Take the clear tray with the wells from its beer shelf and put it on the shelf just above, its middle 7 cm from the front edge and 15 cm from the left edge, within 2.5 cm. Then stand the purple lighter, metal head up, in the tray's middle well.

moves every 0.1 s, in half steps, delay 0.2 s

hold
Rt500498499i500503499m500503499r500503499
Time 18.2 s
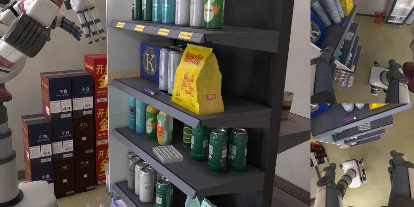C516 R444534585526595519530511405126t500425645i523574647m500574647r477574647e409531517 L398547683549563440419507441126t500576645i523426647m500426647r477426647e314525772

Rt500490494i500510495m500510495r500510495
Rt500481487i500520489m500520489r500520489
Rt500476482i500524484m500524484r500524484
Rt500480484i500520486m500520486r500520486
hold
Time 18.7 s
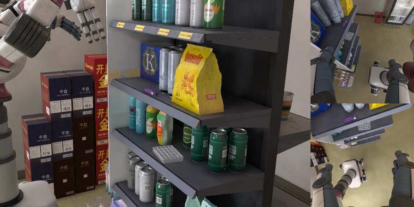C516 R444534585526595519530511405126t500414639i523586640m500586640r477586640e409531517 L398547683549563440419507441126t500576645i523426647m500426647r477426647e314525772

hold
hold
R500502500t500500501i500500499m500500499r500500499
R506508504504500498500t500509509i500490506m500490506r500490506
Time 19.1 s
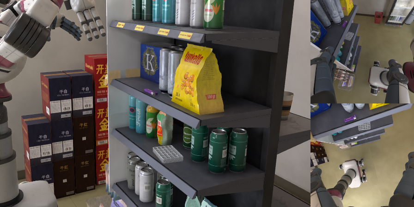C516 R444534585526595519530511405126t500399626i523602629m500602629r477602629e409531517 L398547683549563440419507441126t500576645i523426647m500426647r477426647e314525772

R511520509508500497500t500512510i500487508m500487508r500487508
R521540513517500491500t500513510i500487508m500487508r500487508e501554484
R533560518527500486500t500510506i500496502m500496502r500496502e496582476
R543582515536504478500t500504503i500496503m500496503r500496503
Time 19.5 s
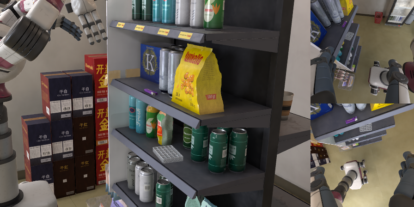C516 R446537586528593523531514406126t500406633i523592635m500592635r477592635e409533516 L398547683549563440419507441126t500576645i523426647m500426647r477426647e314525772

R547598509536508470500t500508504i500496502m500496502r500496502
R546610505514506467500t500518508i500490505m500490505r500490505
R546614505486502469500t500502501i500499501m500499501r500499501
R547610509462496475500t500507504i500496502m500496502r500496502
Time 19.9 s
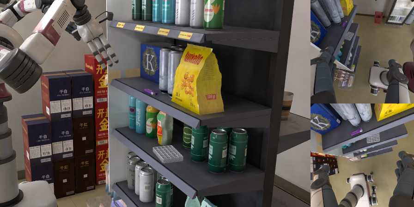C516 R456556589544579542532530410126t500414638i523586639m500586639r477586639e404555509 L398547683549564440419507441126t500576645i523426647m500426647r477426647e314524772

R547606511447490482500t500494498i500503499m500503499r500503499
R551608520445488484500t500493497i500502499m500502499r500502499
R554612528451488483500
R552616536465490482500
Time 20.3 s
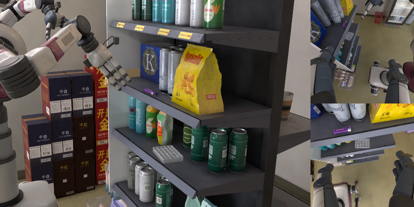C516 R466579591556580521539497408126t500419641i523584640m500584640r477584640e403558509 L398547683549564440419507441126t500576645i523426647m500426647r477426647e314524772

R545616539483490483500
R538614537501494484500
R528610530515498487500
R521598519523500492500
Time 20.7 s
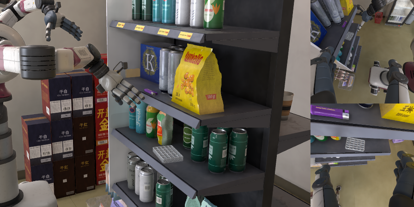C516 R477604599565576509543473414126t500413638i523586639m500586639r477586639e415550517 L398547683549564440419507441126t500576645i523426647m500426647r477426647e314524772

R514582507524502494500
R508558499520502495500
R504536496514502499500
R502516498508500501500
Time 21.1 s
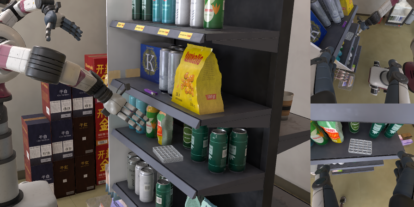C516 R481623602569570519541484410126t500413638i523586639m500586639r477586639e419552520 L398547683549564440419507441126t500576645i523426647m500426647r477426647e314524772

hold
hold
hold
R506508500t500502502i500501500m500501500r500501500
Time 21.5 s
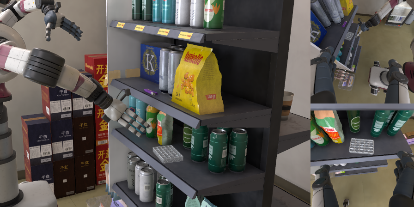C516 R481626602569568523541489409126t500413638i523586639m500586639r477586639e418554519 L398547683549563440419507441126t500576645i523426647m500426647r477426647e314524772

R514516503t500509504i500498501m500497501r500497501
R528530506500502500500t500503502i500498502m500498502r500498502
R541542509t500508504i500497502m500497502r500497502
R555558514500502500500t500514506i500493503m500494503r500494503
R563566516t500501501i500498501m500499501r500499501
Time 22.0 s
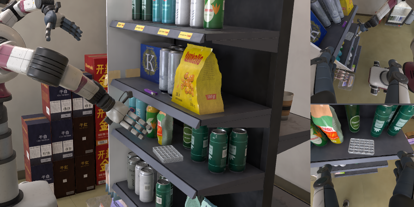C516 R485630602570568522540489409126t500418641i523585640m500584640r477584640e422554522 L398547683549563440419507441126t500576645i523426647m500426647r477426647e314524772

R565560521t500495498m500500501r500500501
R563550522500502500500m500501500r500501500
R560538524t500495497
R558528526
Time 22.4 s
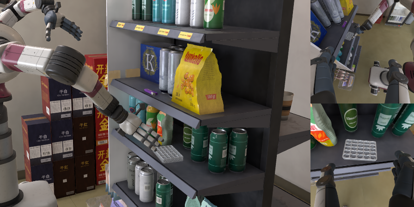C516 R498643606570568522540489409126t500421643i523582642m500583642r477583642e432555535 L398547683549564440419507441126t500576645i523426647m500426647r477426647e314524772

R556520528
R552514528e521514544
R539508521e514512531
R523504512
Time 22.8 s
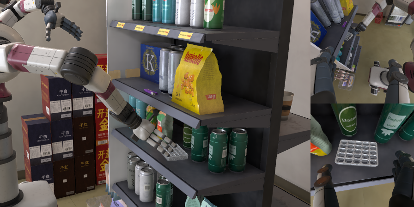C516 R510650611570569521539489408126t500417640i523582641m500582642r477582642e440557547 L398547683549564440419507441126t500576645i523426647m500426647r477426647e314524772

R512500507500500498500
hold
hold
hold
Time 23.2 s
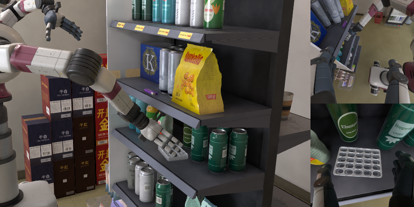C516 R516651615570568521539489408126t500416640i523582641m500582642r477582642e442559552 L398547683549563440419507441126t500576645i523426647m500426647r477426647e314525772

R502502504t500501501i500498502m500499501r500499501
R507504511t500503502i500499500m500498501r500498501
R513508517500502498500t500501501i500498501
R517512519
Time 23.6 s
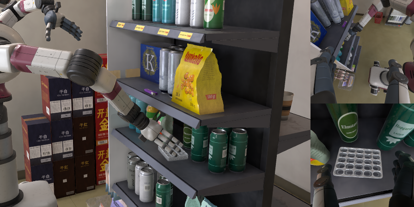C516 R517651615570568521539489408126t500416640i523582642m500582642r477582642e442559553 L398547683549563440419507441126t500576645i523426647m500426647r477426647e314525772

R517518515500502498500
R516522507
R512520503
R508514503t500505503i500498502m500497502r500497502
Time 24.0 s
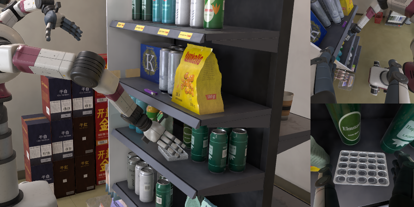C516 R520654619571567520537488408126t500417641i523581642m500580643r477580643e444562558 L398547683549563440419507441126t500576645i523426647m500426647r477426647e314525772

R504506502t500512504i500490504m500489504r500489504
R502500500502500498500i500489504
R500500500t500502501i500501500m500501500r500501500
Rt500501501i500503499m500504499r500501500
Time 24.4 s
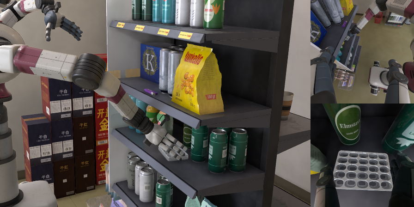C516 R522657619571567520537488408126t500423644i523576645m500574645r477575645e444564560 L398547683549563440419507441126t500576645i523426647m500426647r477426647e314525772

Rt500504502i500502499m500502499r500498501
Ri500499500
Rt500508504i500495503m500495503r500491504
Rt500509503i500494503m500494503r500489505
R498494498
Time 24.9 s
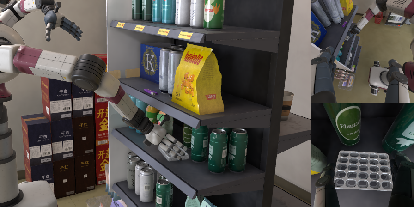C516 R522657619572566521537489408126t500426645i523575645m500574645r477577644e444565560 L398547683549563440419507441126t500576645i523426647m500426647r477426647e314525772

R496488498498500502500
R488482497t500506502r500488505
R476480494
R467484490
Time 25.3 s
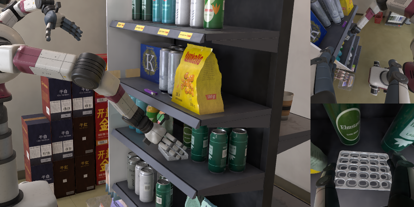C516 R521655619571567520537488408124t500427645i523570648m500569648r477578645e444563559 L398547683549564440419507441126t500576645i523426647m500426647r477426647e314525772

R463486489
R469492490
R480496495
R492498497
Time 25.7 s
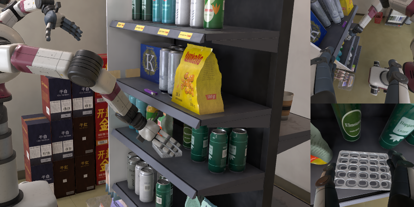C516 R514652617571567520537488408124t500426645i523569648m500569648r477577645e442560554 L398547683549563440419507441126t500576645i523426647m500426647r477426647e314525772

hold
hold
hold
R490498497
R478496494
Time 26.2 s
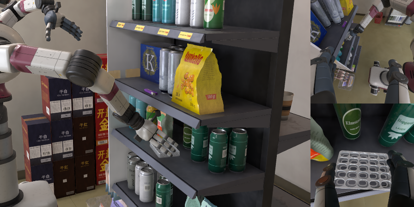C516 R512651616571567520537488408124t500426645i523569648m500569648r477577645e442560552 L398547683549563440419507441126t500576645i523426647m500426647r477426647e314525772

R459492487
R437488484500498500500
R417482476
R406480473
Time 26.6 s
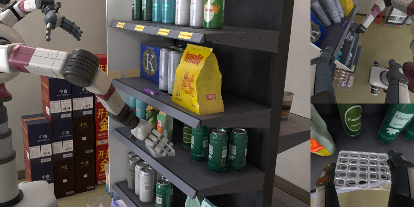C516 R506650614571567520537488408124t500426645i523569648m500569648r477577645e440559548 L398547683549563440419507441126t500576645i523426647m500426647r477426647e314525772

R397478481500498500500e464502443
R396472495e467504452
R404466521500498500500
R414464548r500487504
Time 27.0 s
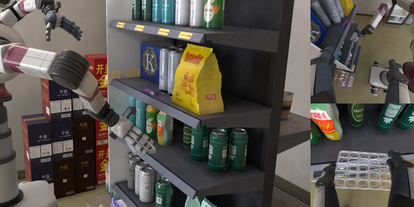C516 R485645610571567521539488409124t500426645i523569648m500569648r477577645e433558536 L398547683549563440419507441126t500576645i523426647m500426647r477426647e314525772

R429462571500496500500
R444460584
R454450587500496502500
R458440581500496502500
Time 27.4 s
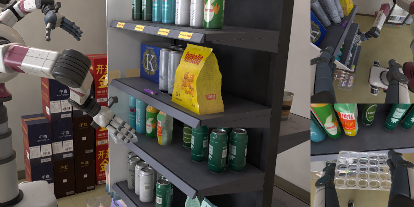C516 R467637621571567523540488409125t500426645i523569648m500569648r477576645e435558538 L398547683549564440419507441126t500576645i523426647m500426647r477426647e314524772

R463428574500494500500e526470562
R470418564500494500500e516464551
R476410554500494500500
R483402547500492500500
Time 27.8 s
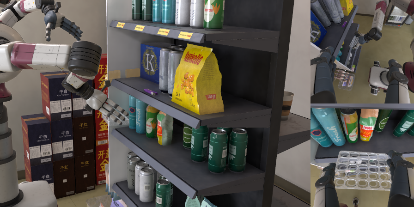C516 R459623638570567525543488411125t500426645i523569648m500569648r477576645e442552554 L398547683549564440419507441126t500576645i523426647m500426647r477426647e314524772

R485398539500492500500
R489396537500492500500
R499400540500492500500
R515410545502492500500e489456511
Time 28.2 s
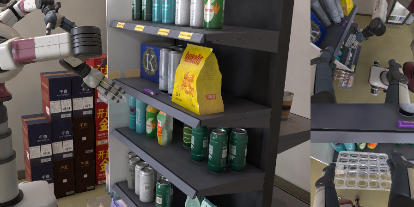C516 R455602648569567529548488413125t500426645i523569648m500569648r477576645e443540560 L398547683549564440419507441126t500576645i523426647m500426647r477426647e314524772

R539436551502494500500e497478516
R558464554500496500500
R570490553500496500500
R575504549
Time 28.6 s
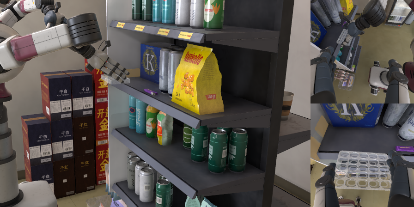C516 R460585658567567532552489415125t500426645i523569648m500569648r477576645e441530563 L398547683549563440419507441126t500576645i523426647m500426647r477426647e314525772

R577512547
R575514545500498498500
R563516538
R550516530e508518523
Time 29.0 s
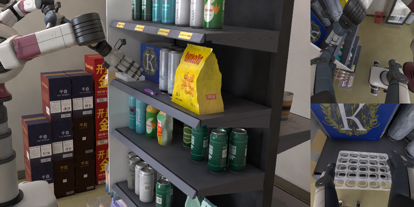C516 R476586669566568533554489416125t500426645i523569648m500569648r477576645e443530571 L398547683549564440419507441126t500576645i523426647m500426647r477426647e314524772

R533520518e509524517
R517526509e507522509
R508524503e504512506
R502518500
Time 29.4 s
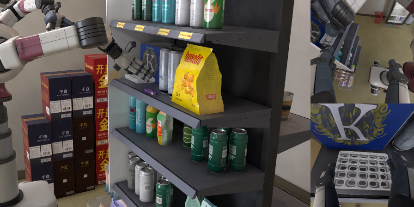C516 R485589675566567533554488417125t500426645i523569648m500569648r477576645e445534577 L399547683549563440419507441126t500576645i523426647m500426647r477426647e314524772

R500508500500498500500
hold
hold
Rt500506502r500487504
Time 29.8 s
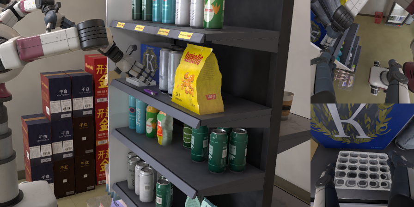C516 R486592675566567534555488417125t500426645i523569648m500569648r477576645e445535578 L399547683549563440419507441126t500576645i523426647m500426647r477426647e314525772

R500502500t500505502r500490504
Rt500502501r500497501
R500500500502500498500t500500501i500501500m500501500r500501499
Rt500498500i500503500m500503500r500502499
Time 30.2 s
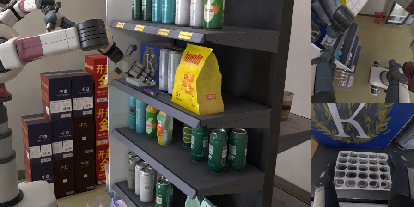C516 R486592675566567534555488417126t500425645i523569648m500569648r477576646e445536577 L398547683549563440419507441126t500576645i523426647m500426647r477426647e314524772

Rt500497499i500504499m500504499r500503498
R496492498t500497498i500505498m500505498r500504498
R492482495498500502500t500493495i500508495m500509495r500507495
R487470489t500494496i500508495m500509495r500505497
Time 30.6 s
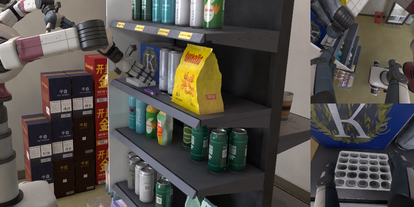C516 R486592675566566535555488417126t500422644i523573648m500572648r477578644e445536577 L398547683549563440419507441126t500576645i523426647m500426647r477426647e314525772

R481462481500502502500i500507496r500501499
R475466460500504500500
R470474440500506500500m500502498r500499501
R463480421500506502500
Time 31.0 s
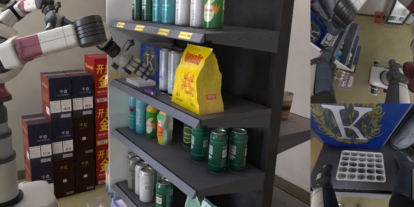C516 R482585671566567534554489417126t500417640i523581643m500580643r477583641e444532574 L398547683549563440419507441126t500576645i523426647m500426647r477426647e314525772

R460480411500508502500
R458480409498508502500e475504420
R458480413498508502500m500501500e471504420
R465484423500508502500e471504432
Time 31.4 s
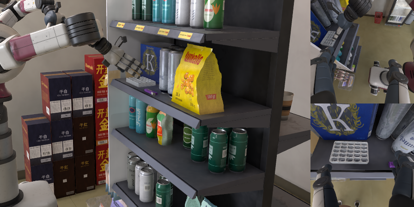C516 R474581654568567531550489414126t500416640i523582642m500582642r477583642e440530560 L398547683549563440419507441126t500576645i523426647m500426647r477426647e314525772

R472486438500506502500e474504446
R481490457498504502500e482506467
R488496475e489504479
R495500490
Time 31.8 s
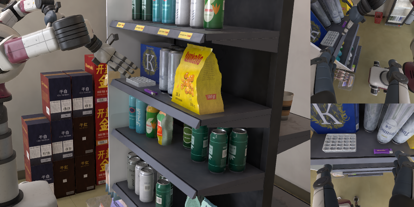C516 R467577639568568528546489412126t500416640i523582642m500583642r477582642e434531545 L398547683549563440419507441126t500576645i523426647m500426647r477426647e314525772

R500498496500502500500
hold
R500500500
Ri500501499
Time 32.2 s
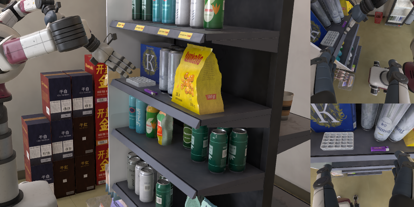C516 R466577637568568527545489411126t500416640i523582642m500583642r477582642e433532542 L398547683549563440419507441126t500576645i523426647m500426647r477426647e314525772

Rt500501501i500504498m500498501r500503499
Rt500504503i500511494m500496503r500508496
Rt500507504i500512493m500493504r500514492
Rt500508504i500514491m500493504r500516489
Rt500506503
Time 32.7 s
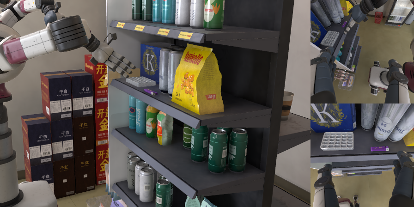C516 R466577637568568526545489411126t500417641i523588639m500581643r477587640e433531542 L398547683549563440419507441126t500576645i523426647m500426647r477426647e314525772

Rr500508494
Ri500504497r500503498
Ri500504497r500502499
Rt500505500m500495500
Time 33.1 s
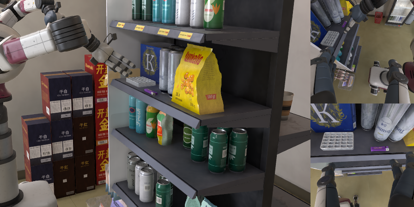C516 R466577637568568526545489411126t500424645i523599632m500575646r477602629e433531542 L398547683549563440419507441126t500576645i523426647m500426647r477426647e314525772

R502502498502502504500t500512500m500487500
R504502496505506508500t500512500m500488500
R508504495509512513500t500510500m500489500
R513508493513518519500t500508500m500488500
R517510489518524525500t500506500m500488500
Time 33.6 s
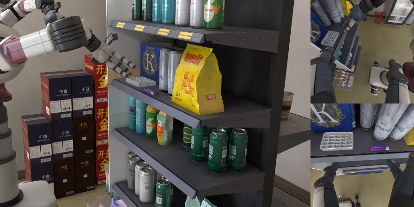C516 R467577636567570526544492410112t500434645i523603629m500563647r477603629e433532542 L398547683549563440419507441126t500576645i523426647m500426647r477426647e314525772

R519510487522526530500t500506500m500488500
R519512485522528532500t500506499m500488500
R521514485522530532500t500507499m500488500
R521514485522530532500t500508499m500488500
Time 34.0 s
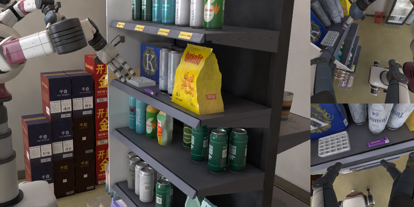C516 R470579634558577526528510405091t500441646i523603629m500550647r477603629e432533540 L398547683549563440419507441126t500576645i523426647m500426647r477426647e314525772

R521512485522528532500t500509500m500490500
R521512485524528532500t500509500m500495500
R521514483524530532500t500510500m500496500
R521514483522530532500t500510500m500498500
